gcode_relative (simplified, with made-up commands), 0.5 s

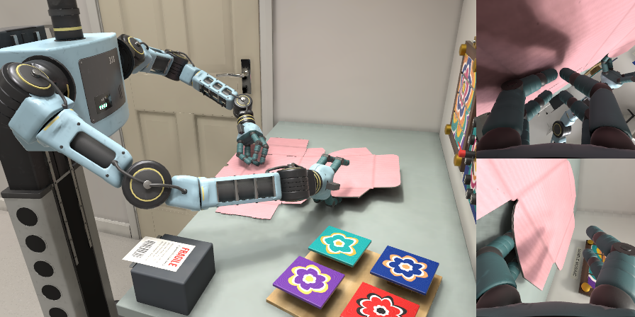R 674 46 59, 51 79 -34, 18 29 94, 81, tips 19 -49 131, 19 48 131, -19 49 131, -19 -49 131. L 448 232 27, 24 -78 -58, 79 -18 58, 2, tips 19 13 131, 19 -5 128, -19 -13 131, -19 13 131. Base. Camera 550 -852 517, -13 91 -40, 99 12 -5

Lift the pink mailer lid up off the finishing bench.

T1 G91 G1 X-35.2 Y12.0 Z47.7 A-14.5 B-17.1 C17.1 S80.5
T2 G91 G1 X0.0 Y0.0 Z0.0 A0.0 B0.0 C0.0 S24.2
T2 M100 (index) 0.0 -8.3 1.5
